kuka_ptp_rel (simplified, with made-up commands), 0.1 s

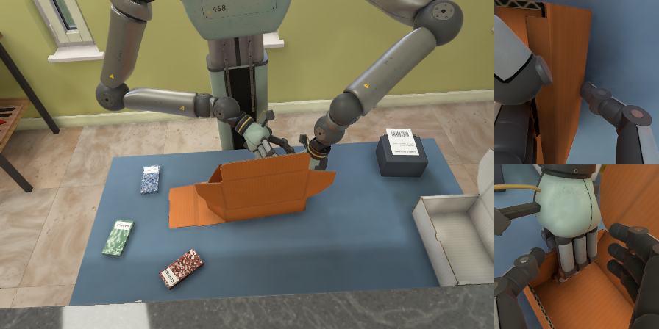R joints 13 35 -77 120 25 -31 88, 416 75 117, 67 64 -37, 74 -57 35, 69, tips 0 -45 145, 23 43 147, 0 42 147, -23 43 147. L joints 78 38 -111 105 -50 -9 61, 441 108 25, -1 -28 -96, 1 96 -28, 7, tips 0 11 143, 23 -13 147, 0 -14 146, -23 -14 146. Torso joints 808. Base. Camera 1023 -93 858, -64 5 -77, 15 99 -6

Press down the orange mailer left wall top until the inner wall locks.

R: PTP_REL {A1 -0.12, A2 -0.10, A3 -0.04, A4 -0.65, A5 -0.03, A6 0.59, A7 0.12}
L: GRIP(0.0)
